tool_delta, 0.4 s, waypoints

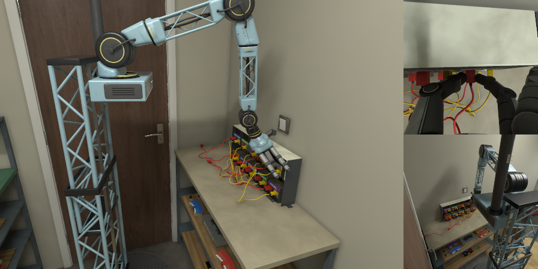R 344 551 1106, 47 88 5, 25 -8 -96, 16, tips 0 -21 175, 30 124 158, 0 19 177, -30 124 158. Base. Camera 737, 1 34 94, 100 -2 0

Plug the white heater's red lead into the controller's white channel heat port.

R497501499500500500513t500487500i500503497m500508499r500503497 B500500500
